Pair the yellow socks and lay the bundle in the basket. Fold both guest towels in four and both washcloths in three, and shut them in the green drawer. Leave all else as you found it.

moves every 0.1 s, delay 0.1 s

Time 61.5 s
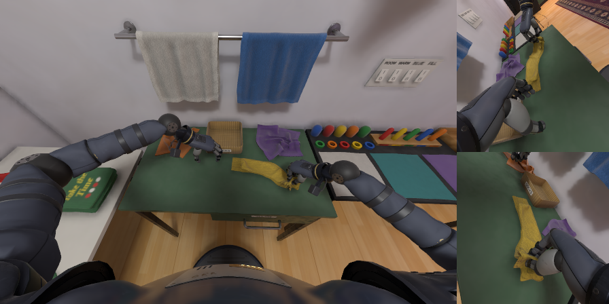C552 R564646323500600500439500579002t515536625i520552626m504553626r487547622l472549609e624593239 L475633340500600500401500486064t515493624i521414625m504414626r487414621l472411609e390577290 E500552

R490487516500491500500
R488489517500490500500
R487492518500490500500
R487496517500490501500
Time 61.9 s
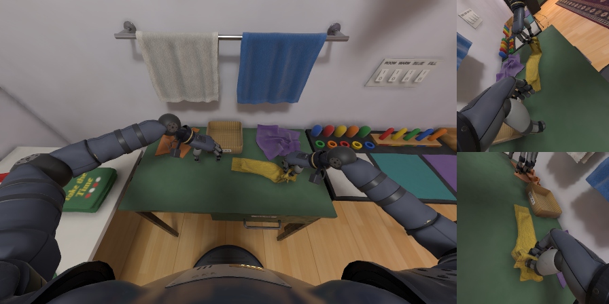C552 R560640330500600500428500570002t515536625i520552626m504553626r487547622l472549609e622595248 L475633340500600500401500486064t515493624i521414625m504414626r487414621l472411609e390577290 E500552

R487500516500489500500
R486504517500489500500
R485507517500489500500
R485509515500488500500
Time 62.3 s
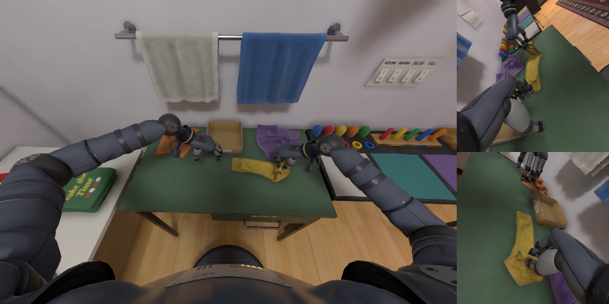C552 R554640337500600500418500557001t516536625i520552626m504552626r487547622l472549609e615599258 L475633340500600500401500486064t515493624i521414625m504414626r487414621l472411609e390577290 E500552

R486511513500489500500
R488513511500490500500
R490514509501492500500
R492515507501494500500
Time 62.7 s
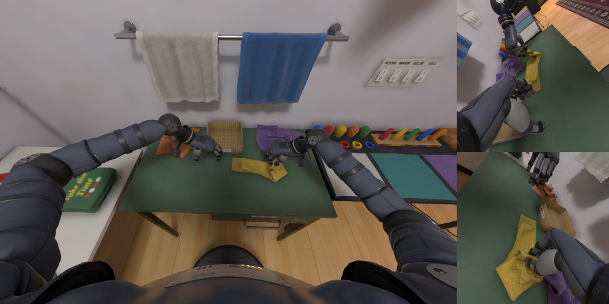C552 R548645343500600499409500542001t516536625i520553626m504552626r487547622l472549609e608602267 L475633340500600500401500486064t515493624i521414625m504414626r487414621l472411609e390577290 E500552

R493516505500496500500
R494515503500497500500
R496513502500498500500
R498509501500499500500
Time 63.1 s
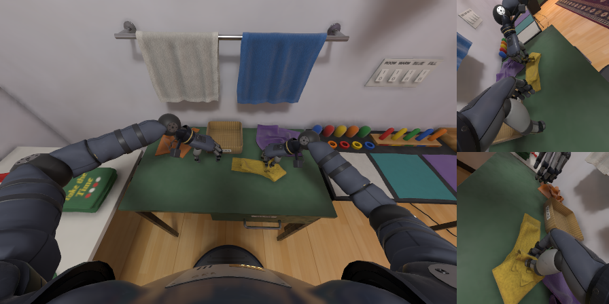C552 R544653346500600500406500535001t516536625i520553626m504552626r487547622l472549609e603605270 L475633340500600500401500486064t515493624i521414625m504414626r487414621l472411609e390577290 E500552

R500505500500499500500
hold
hold
hold
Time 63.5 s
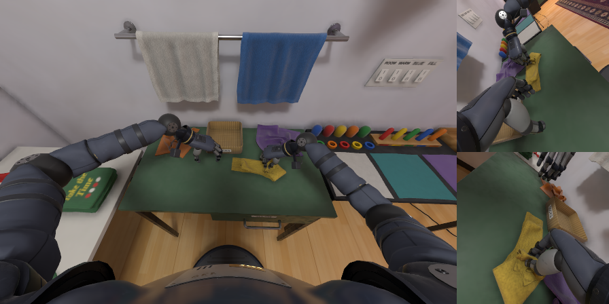C552 R544655346500600500406500534001t516536625i520553626m504552626r487547622l472549609e602606270 L475633340500600500401500486064t515493624i521414625m504414626r487414621l472411609e390577290 E500552

R499500500t503538481
Rt502526489i500489496m501497497r500506501l499506502
R499499500t500503497i501506500m500511500r499516501l498515502
R499499500t499485499i501520499m500520500r499524500l500521501
R498499500t498480500i500519499m500516499r500517499l501520499
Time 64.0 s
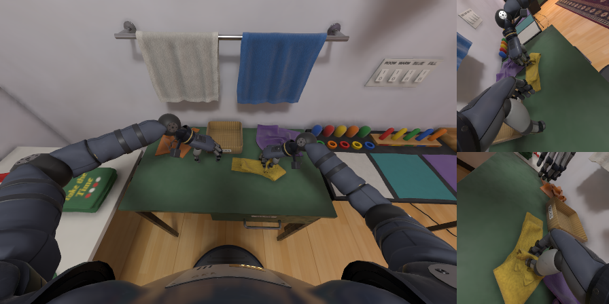C552 R544655346500600500406500534005t516538624i521557627m504559625r487558623l470559611e602606270 L475633340500600500401500486064t515493624i521414625m504414626r487414621l472411609e390578290 E500552

R498499500t499480501i500518498m500513500r501508499
Rt499492500i500506499m500505500r501506499l501507499
R499499500t500499500
R499498500
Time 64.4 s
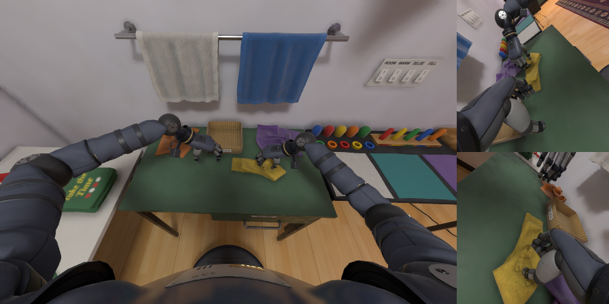C552 R543654346500600500406500534042t515518624i521576625m504574625r487572622l472576609e602606271 L475633340500600500401500486064t515493624i521414625m504414626r487414621l472411609e390577290 E500552

R499499501
R499499501
R499499500
hold
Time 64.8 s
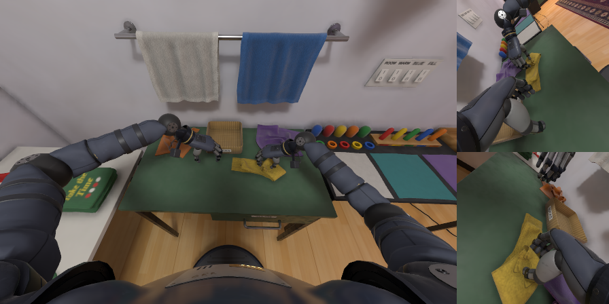C552 R543654346500600500406500534040t515519624i521575625m504574625r487575621l472577609e602606271 L475633340500600500401500486064t515493624i521414625m504414626r487414621l472411609e390577290 E500552

hold
Rt500499500m500501500r500501500l500501500
R500497500t500491500i500509500m500510500r500510500l500510500 L502500500
R500494500t500482500i500517500m500518500r500516501l501513499 L505501501
R500489500501501500500t500477500i500524500m500524500r500524500l501517496 L510501503500502500500
R500484499t500477499i500522499m500522500r500522500l501515495 L515502504500503500500
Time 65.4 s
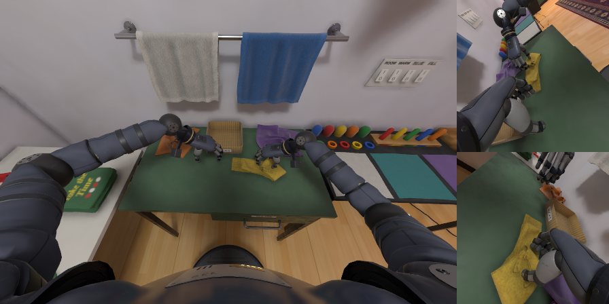C552 R542652346500600500406500534065t515507625i521587625m504588625r487587622l472588609e602605271 L477633340500600499401500486064t515493624i521414625m504414626r487414621l472411609e392578291 E500552

R501480499500501500500m500515500l500511495 L520503505501504500500
R502478499499502500500i500506499r500507499l499507497 L523505506501505500500
R502480498499504500500l499504498 L525506506500505500500
R504483497500505500500r500501500 L526507507500505500500
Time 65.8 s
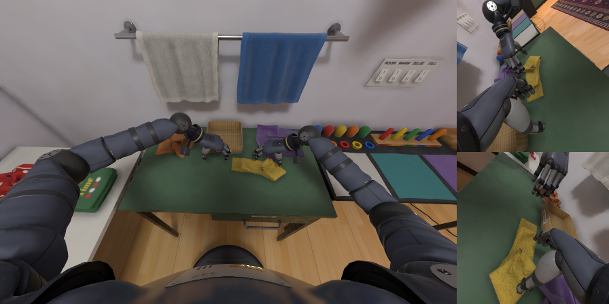C552 R543644346500600500407500536096t515488623i521606624m504606626r487606622l473600605e604603272 L484635342500600500400500492064t515493624i521414625m504414626r487414621l472411609e398580295 E500552

R510485495500506500500 L529508508500505500500
R515487492500506500500 L531510508500505500500
R519489489500507500500 L531511508500505500500
R523489488500507500500 L530512508501505500500
